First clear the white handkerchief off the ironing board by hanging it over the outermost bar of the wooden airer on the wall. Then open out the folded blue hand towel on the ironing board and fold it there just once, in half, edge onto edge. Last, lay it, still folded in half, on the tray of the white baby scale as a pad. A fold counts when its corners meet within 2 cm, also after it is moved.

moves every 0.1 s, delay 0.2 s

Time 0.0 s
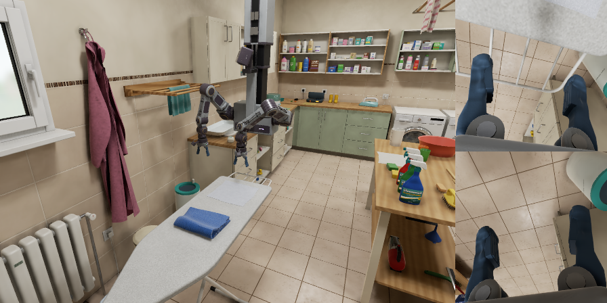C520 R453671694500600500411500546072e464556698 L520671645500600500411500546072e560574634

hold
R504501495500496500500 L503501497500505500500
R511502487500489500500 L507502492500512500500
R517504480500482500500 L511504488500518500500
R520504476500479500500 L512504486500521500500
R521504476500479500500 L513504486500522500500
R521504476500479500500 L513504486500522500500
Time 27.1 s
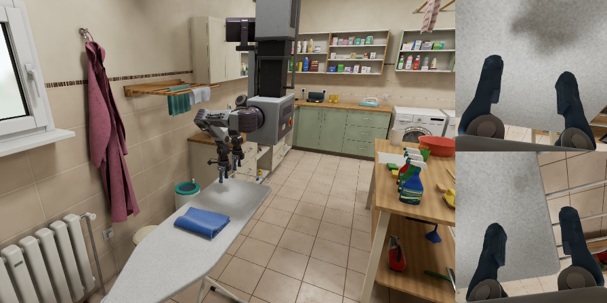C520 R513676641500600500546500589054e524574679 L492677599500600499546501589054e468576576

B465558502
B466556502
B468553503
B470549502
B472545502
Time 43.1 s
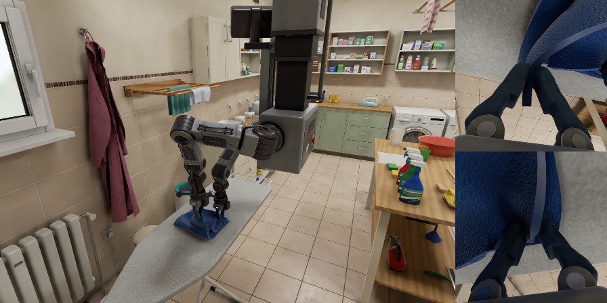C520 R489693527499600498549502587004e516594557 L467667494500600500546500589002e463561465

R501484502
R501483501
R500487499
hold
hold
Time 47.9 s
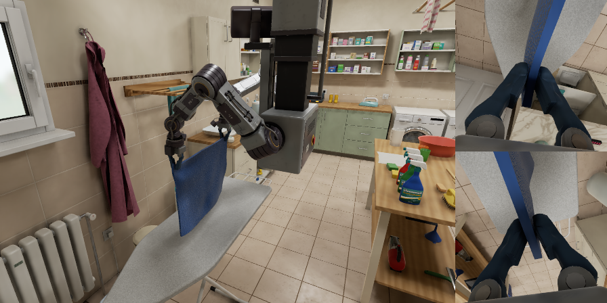C520 R494608583494600503411493545003e548526595 L446608491494600504588507454002e485520452

hold
hold
hold
hold
hold
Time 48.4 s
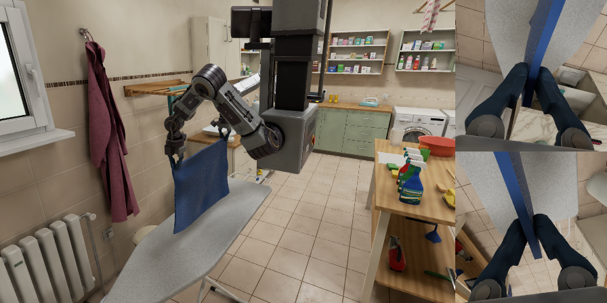C520 R494608583494600503411493545003e548526595 L446608491494600504588507454002e485520452

hold
hold
hold
hold
hold
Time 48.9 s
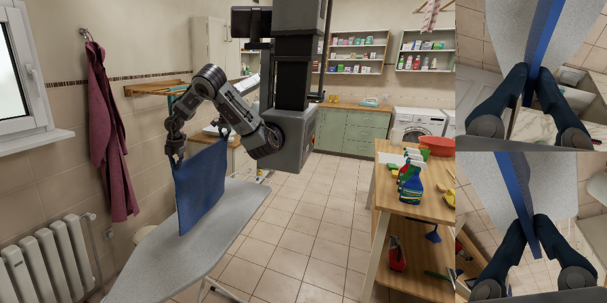C520 R494608583494600503411493545003e548526595 L446608491494600504588507454002e485520452

hold
hold
hold
hold
hold
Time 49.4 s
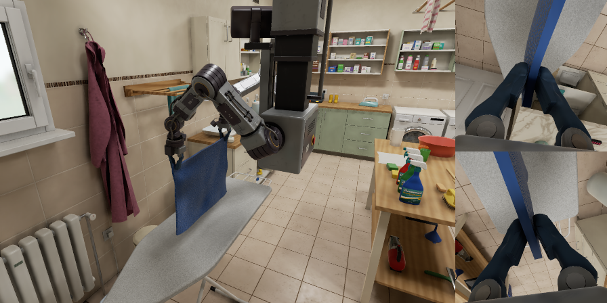C520 R494608583494600503411493545003e548526595 L446608491494600504588507454002e485520452

hold
hold
hold
hold
hold
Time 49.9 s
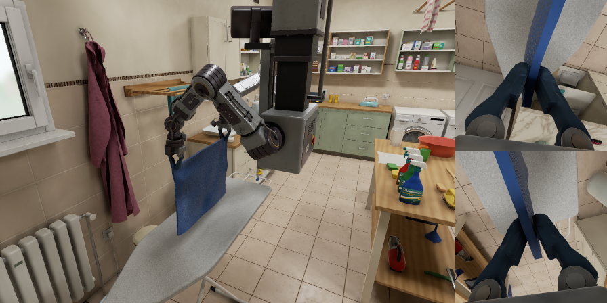C520 R494608583494600503411493545003e548526595 L446608491494600504588507454002e485520452

hold
hold
hold
hold
hold
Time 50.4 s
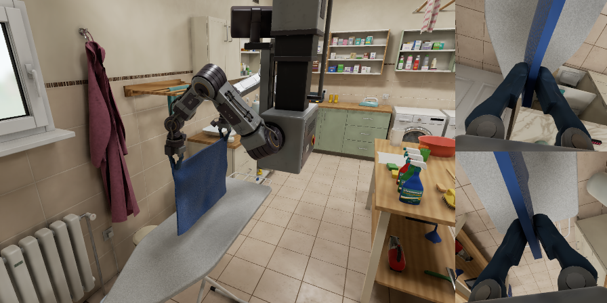C520 R494608583494600503411493545003e548526595 L446608491494600504588507454002e485520452

hold
hold
hold
hold
hold
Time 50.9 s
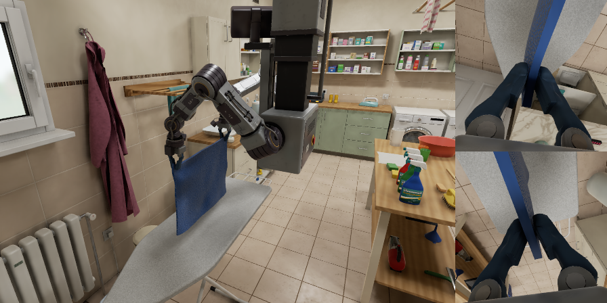C520 R494608583494600503411493545003e548526595 L446608491494600504588507454002e485520452

hold
hold
hold
hold
hold
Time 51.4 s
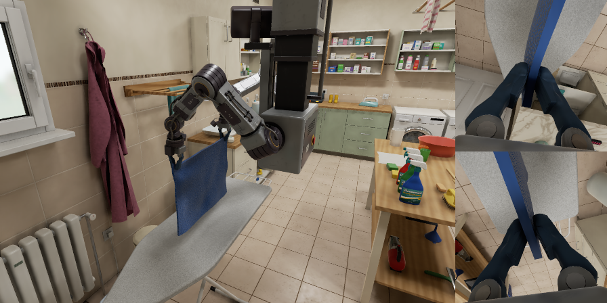C520 R494608583494600503411493545003e548526595 L446608491494600504588507454002e485520452

R480499511502500504500 L479499510502499504500
R459497522504500508500 L458498520504499508500e486511516
R444498530506501511500 L443498528505499512500e481517523
R441500531506501512500 L440501530506499513500
R443506530507501513500 L442506529506499514500
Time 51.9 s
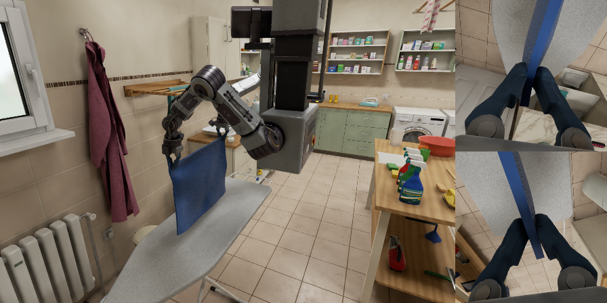C520 R490608585492600504411491545003e545527594 L443608493493600505588509454002e483521455

R445511529507500513500 L444512527507500514500
R455520524507500513500 L454520522506500513500
R468529517506500511500e483525504 L468529515506499512500
R490539505504501508500e491523511 L489539505504499508500
R509547495e497520514 L508547494
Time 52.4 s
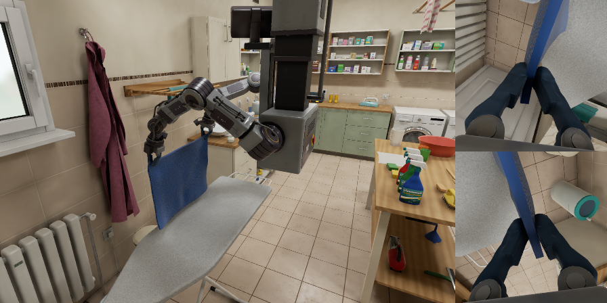C520 R466609598475596513415472544003e534534591 L418610506475596513585528455002e475531465

R525551487e502517516 L524551486
R534552483500500500500e503517515 L534552481
R539551480 L539551479500499499500
R541550479499500499500 L541550478
R543549478 L542549477499499498500
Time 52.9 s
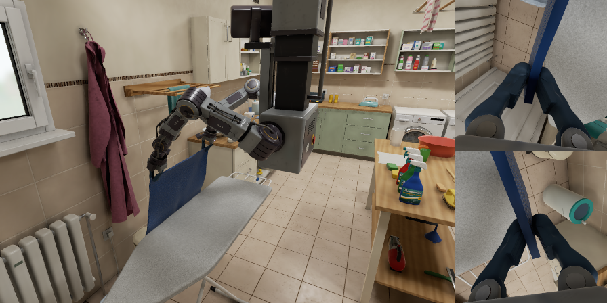C520 R467629597467593517417463543003e532543596 L419629505467593517582537457002e470538464

R543548478499501498500 L543549476
R544548477 L544548476499499498500e489525492
R544548477 L544547476
R545547477500500500500e493534504 L544546476500500500500
R545545477500500501500 L545546476500500501500
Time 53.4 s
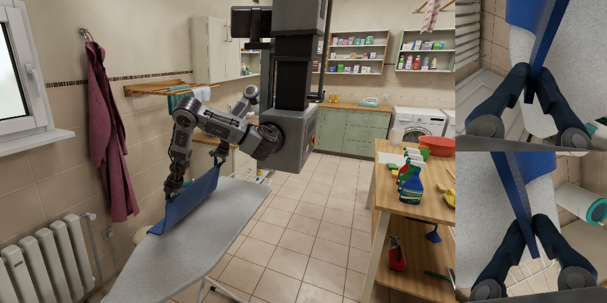C520 R485650588469594516417465543003e531551599 L437651496469594516583535457002e466546460

R546544476501500502500 L546545475501499502500
R547544476501500503500 L546544475501499503500
R547543475501500503500 L546543475502499503500
R546542476501500503500 L546542475502500503500
R543539478501500503500e498550489 L543538476502499503500e502549494
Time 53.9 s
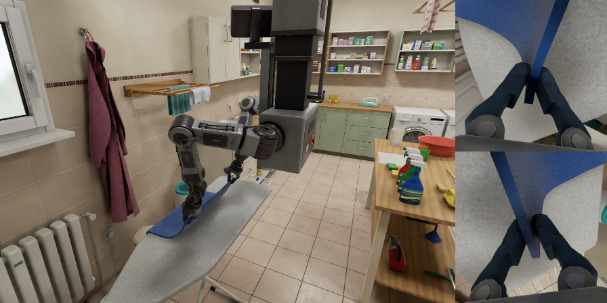C520 R502668579467593517417463542003e527567599 L454668487468593517582536457002e462561459

R540535479501501503500e502548489 L540534477502499503500e504549496
R537530482502501504500 L536529480502499504500e507546501
R533525483502501504500 L532526482502499504500e509543506
R531523484502500504500 L530523483502500504500e512542511
R528521485502500504500 L528521484502499504500
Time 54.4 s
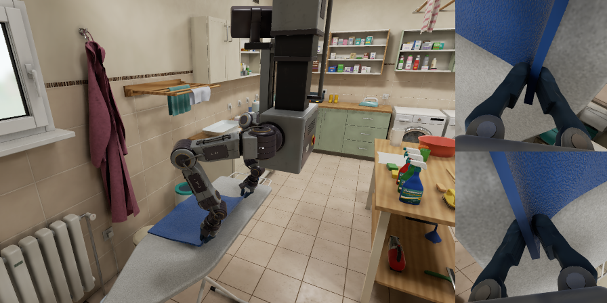C520 R521686569463591519419458542003e527587595 L474686477463591520581542458002e463582458

R520515489 L519515489
R511509494500501501525 L510509493500499502526
hold
hold
hold
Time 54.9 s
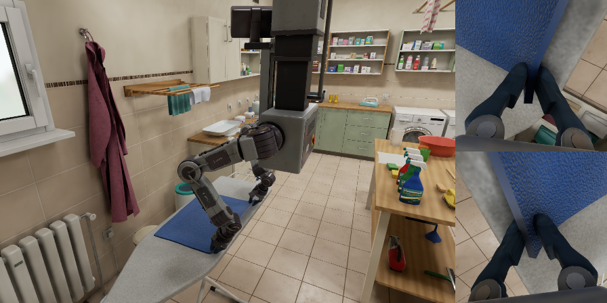C520 R530694564458588522422452540005e528599589 L483694472458588522578547459002e467596463

R500500499500500500500
hold
hold
L505503498500500499500
R505501497499500499516 L506501497500500499516
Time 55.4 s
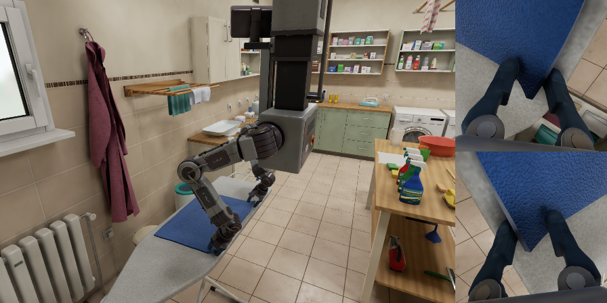C520 R531694564458588522422453540027e528599589 L483694472458588522578547459025e467596462

R511495493498500498500 L512495493499500497500
R518487491497500495540 L518487490497500495540
R517478495496500493538 L513478488496500492540
R508472505495500491500 L501472490495500490500
R497467517494500489500e506455531 L485467492494500488500
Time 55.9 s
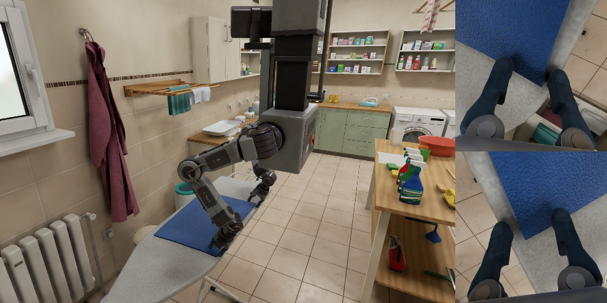C520 R534692563461590521420455541045e529599591 L486692470460589521579545459040e467595463

R489464526493500486500e508440533 L473464493493500486500
R483464532492500485500 L463464494493499485500
R478466535492500486500 L457466493492499485500
R474470534493501488500 L453470493492499487500
R470474535494501490500 L449474495493499490500
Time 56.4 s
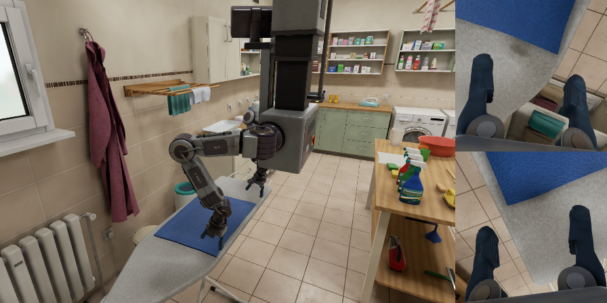C520 R533678570477596512414474544072e533580604 L480678467477596513585527455071e462571458

R466479535495500491500 L446478496494499491500
R465482535496500491500 L445481497495500492500
R464483534496500491500e503482499 L444483497495500492500
R466484532496500492500 L447484498496500492500
R476489522 L463488499
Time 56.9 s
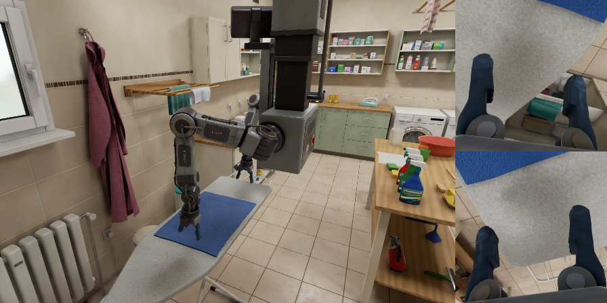C520 R520667586492600504411492546072e539561609 L458667465493600504588508454071e464552460

R488494511 L482494499
R497499502500500499500
hold
hold
R492517491 L505517515
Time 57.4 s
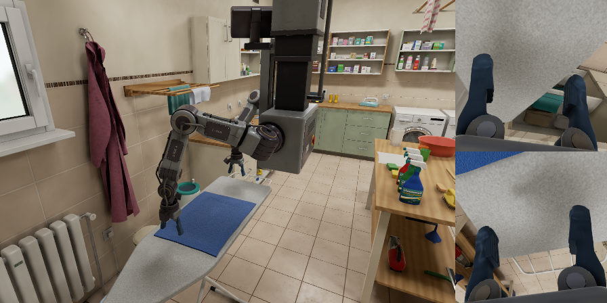C520 R511663594500600500411500546072e539557608 L444663464500600500589500454071e465550461

R484534483 L510534531
R478546476 L514546543500499500500
R476548474500499500500 L516548546500499500500
R476549473 L516549546
R476548474 L515547543
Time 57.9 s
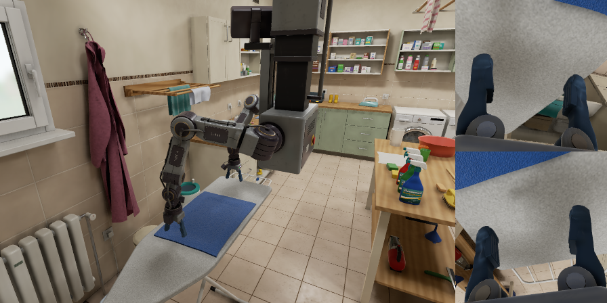C520 R507670591500600500411500546072e532565604 L445670470500600500589500454071e463559467

R482540480 L511540533
R489531487 L507531520e506532510
R495524494 L503524509
R499520498 L501519503
R500513500 L500512500
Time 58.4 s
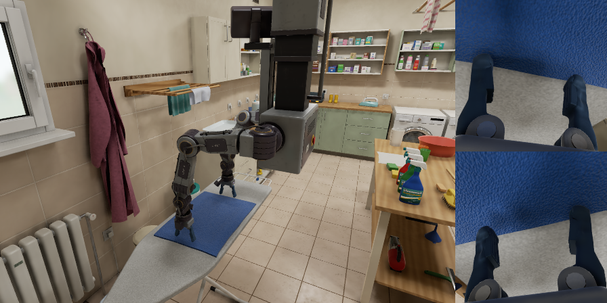C520 R498690581501600500411501545072e523583592 L451690488500600500589499455071e466577478

R500506500500500501491 L500506500500500500492
L500501501
R499500499500500500490 L500500501500500500490
R500500498500500500490
R500500498500500500490 L501500501500500500490
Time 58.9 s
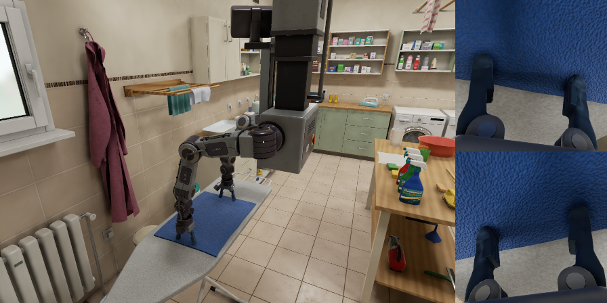C520 R497696580500600500411500545069e523587589 L452696489500600500589499455071e466582478

R500501498500500500490 L502500501500500500490
R500501498500500500490 L502500501500500500490
R500501498499500500490 L502501501500500500490
R500501498499500500490 L502501501500500500490
R500501498500500500490 L502501502500500500490
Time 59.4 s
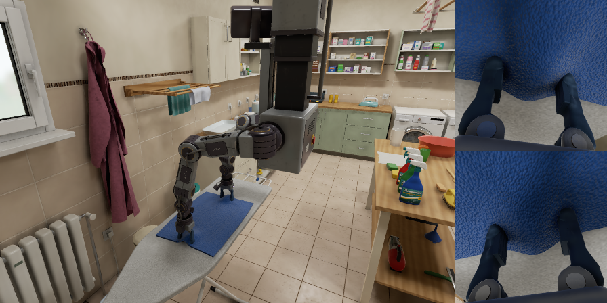C520 R497695579500600500411500545050e523587589 L452695490500600500589500455050e466582478

R501502498500500500490 L501502502500500500490
R501502498500500500490e502504501 L501502501500500500490
R500502498500500500490 L501502501500500500490
R500502499500500500490 L502502501500500500490
R500503499500500500490 L501503501500500500490
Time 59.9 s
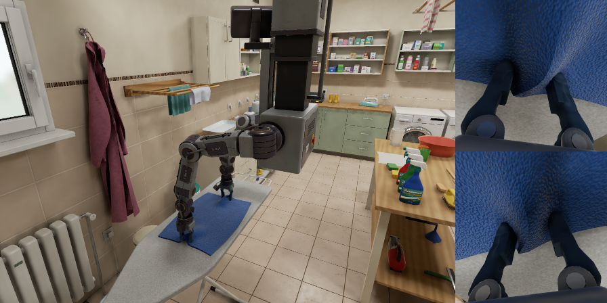C520 R496695579500600500411500545025e523587589 L452695491500600500589500455027e467582479

R500503499500500500492 L501503501500500500491
R501503498500500499494 L501503501500500500493
L502502501500500500495
L501502500
hold
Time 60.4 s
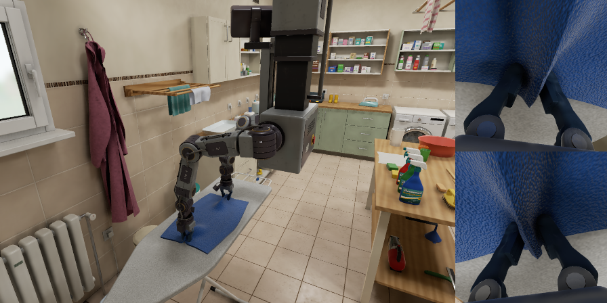C520 R496696578500600500411500545006e523588589 L452696491500600500589500455007e467582479

hold
R503488502 L500488497
R504473504 L498473494500500500490
R503459506 L496459492
R500451505 L493451492
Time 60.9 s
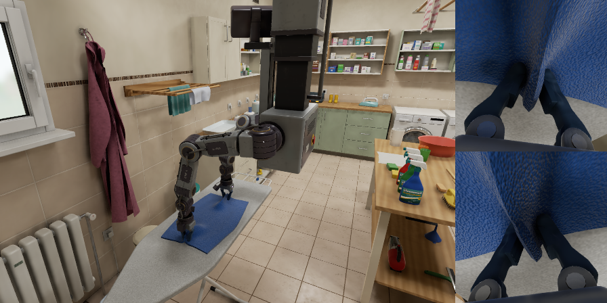C520 R496695578500600500411500545006e523587589 L452695491500600500589500455005e467582479

R498446502500501500490 L492445493500501499500
R496442499e508455512 L490442493500501500500e501445485
R490442496502501503500 L485442494502501503500
R485446495504500507500 L482447493504501507500
R485461493506500512500 L483461492506500511500
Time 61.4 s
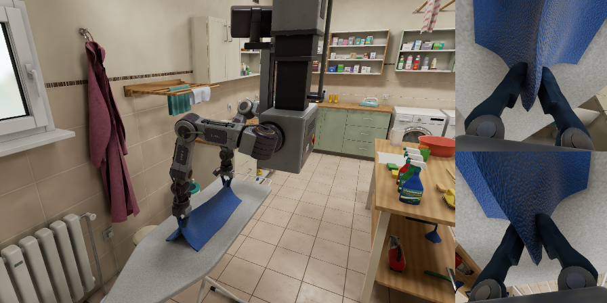C520 R496674580500600500411500546006e524569596 L450674488499600500589501454004e465561475

R491480492508500515500 L490480490507500515500
R506506489509500517500 L506506488508500517500
R522525488510500518500 L522525487509500518500
R537535487509500517500e493534498 L537535486509500517500
R546536488508500516500e494541499 L545537487508500516500
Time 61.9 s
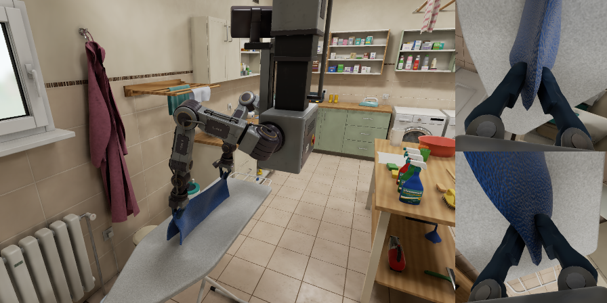C520 R492660576483598509413481545005e526558596 L445660485483598509587519455004e466548468

R549535488507500514500e497548497 L549535488508500514500
R550535489507500514500 L550535489507500514500
R550534491507500514500 L549534490507499514500
R548533493508500514500 L548533491507499515500
R546531495508500515500 L547532493507499515500
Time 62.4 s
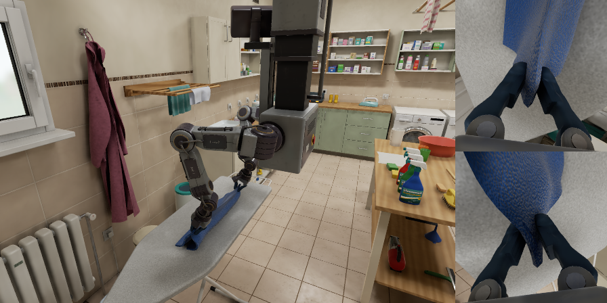C520 R513677571460589521421454541005e524576595 L465677479460589521579545459004e462567465

R544529497508500515500 L545529494508500515500
R542524497506499512500 L543524497507500513500
R539518497505500509500 L540519498506500510500
R535514497504500507500 L536515497504500508500
R530511497504500507500 L531512495503500506500
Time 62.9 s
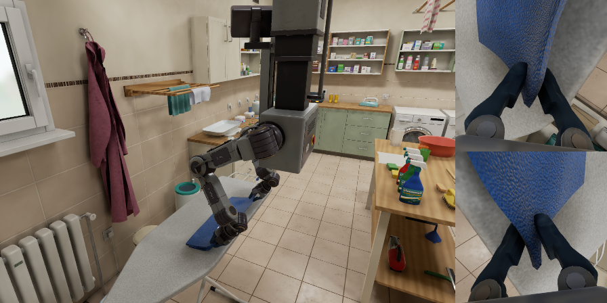C520 R532690568443577529432436535005e528602587 L484690477443576530568565465005e474600481

R522508498 L523508497502500504500
R511505499502500502540 L512505499501500502540
R502502500501501501540 L503502500500500501540
R500501501500501500540 L500501500500500500539
R500500500500500500539 L500500500
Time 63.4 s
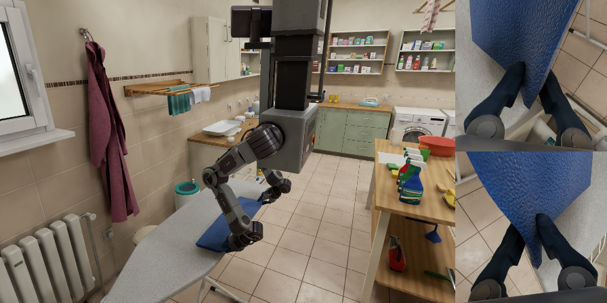C520 R542694567437571532437429532005e535613583 L495694475437571532563571467010e486613484

hold
hold
hold
hold
R501499499500500500518 L501499499500500500518
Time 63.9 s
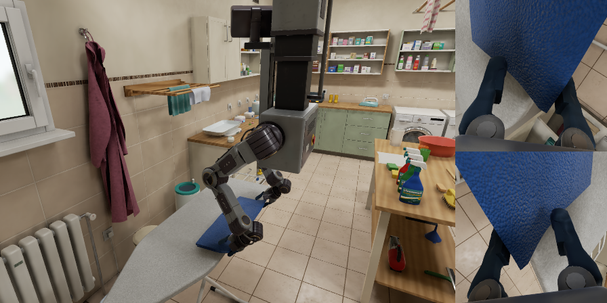C520 R542694567437571533437429532043e536613583 L495694475437571532563571467047e486613484

R507496496 L508496496
R515493491 L516493493e514507510
R521490488 L523490491
R522490487 L523490491
R514492491 L516492494
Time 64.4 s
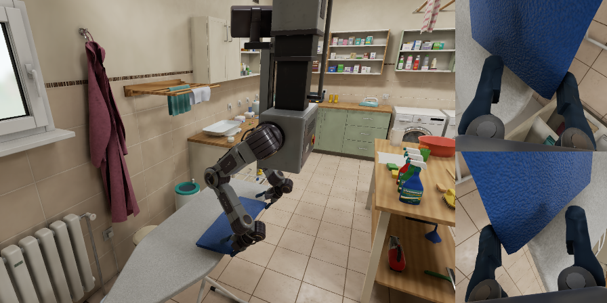C520 R545692565437571533437429532065e537614584 L498692474437571533563571467057e488614485

R507496495
hold
hold
hold
hold
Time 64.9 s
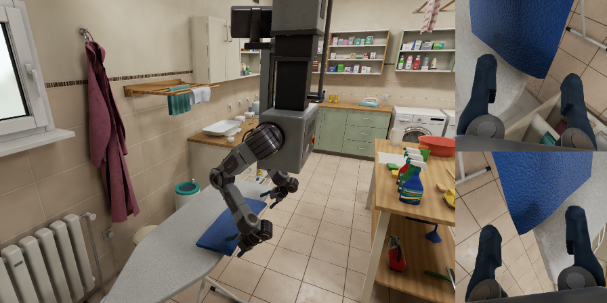C520 R550690562437571533437429532065e541617585 L503690472437571532563571467065e493616488

hold
hold
hold
R500500499
hold
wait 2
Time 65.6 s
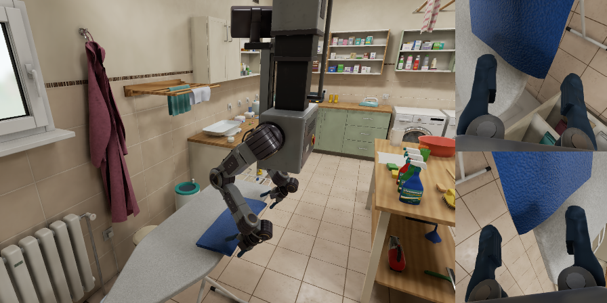C520 R550690562437571533437429532065e541617584 L503690472437571532563571467065e493616488

R498507503 L497507501
R495514505 L495513503
R493518506 L492518504
R493518506500500500489 L493518505500500500489
R495511504 L495512504
R497504502500500500478 L498504502500500499478
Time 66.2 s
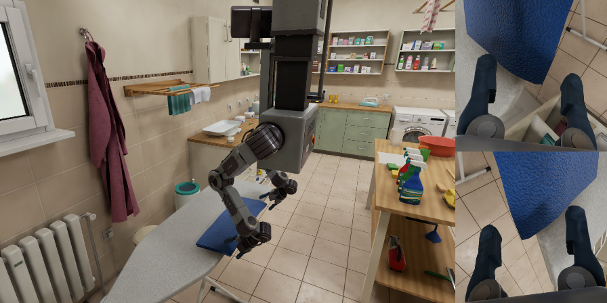C520 R548693563437570533437429532065e540617582 L501693473437571532563571468065e491617485

R499499501 L499499501
R499498501500500500476 L499498501500500500478
R499498501 L499498501
R499498501500500500482 L499498501500500500484
R498498501 L498498501
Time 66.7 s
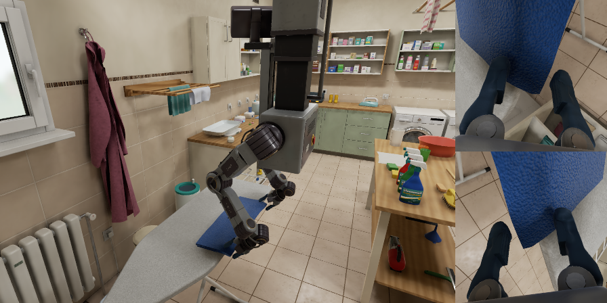C520 R547696564437570533437429532039e539618581 L500696474437571532563571468037e490617483

R498498501500500500482 L498498501500500500482
R497499501 L497498501
R497499501500500500492 L498499501500500500492
R497499501500500500495 L497499501500500500495
R498499501 L498500501
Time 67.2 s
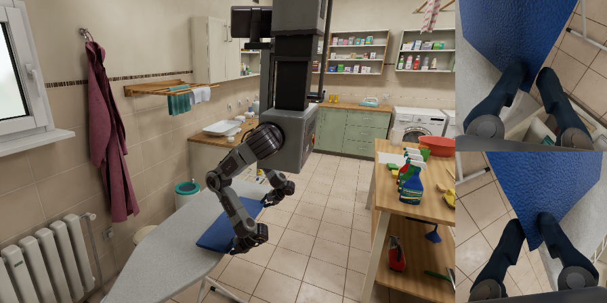C520 R546695565437570532437429532011e538617582 L499695474437571532563571468011e489616483

L498500501
R500501500
hold
R500501500499500499490 L499501500500500500490
hold
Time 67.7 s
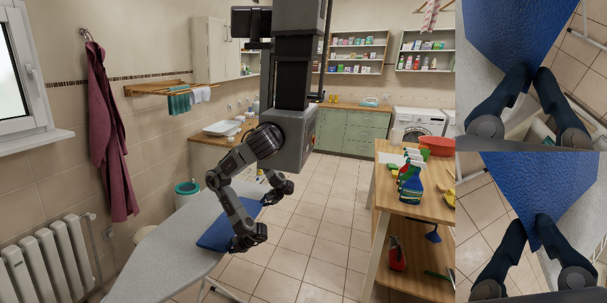C520 R545695565437570533438429532006e538616582 L499695475437571532563571468005e489616484

hold
R497484501498500495500 L496484502497500495500
R493467504495500490500 L492467505495500490500
R485454508494500487500 L485454509494500487500
R479452511494500488500 L480452510494500488500
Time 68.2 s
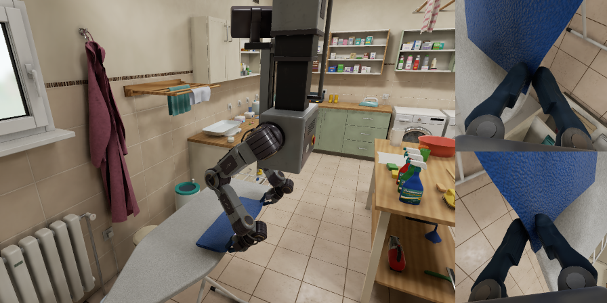C520 R545692565439573532435432533004e537615583 L498692475439573531564569467003e488615485

R478459510495500491500 L479459509495500490500
R479468510496500493500 L480468508496500493500
R481475509497500495500 L483475508497500494500
R482477509497500495500 L484479507497500494500
R484480507497500496500 L488482509498500494500
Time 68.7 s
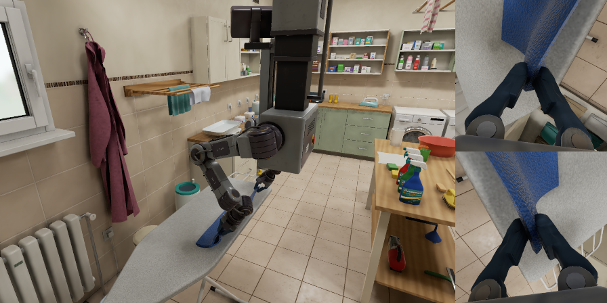C520 R537674570451584526426445538004e534593600 L490674478451584525574555461003e474591489

R486483505497500496500 L489484510500501495500
R489486504498499497500e535498522 L494486515502502495500e509499379
R489487506498500497500e537507519 L489486512501501496500e526510392
R489487506499500497500e528510512 L486485506499501497500e530519419
R489487507499500497500e514504506 L480484500497500498500e521517458
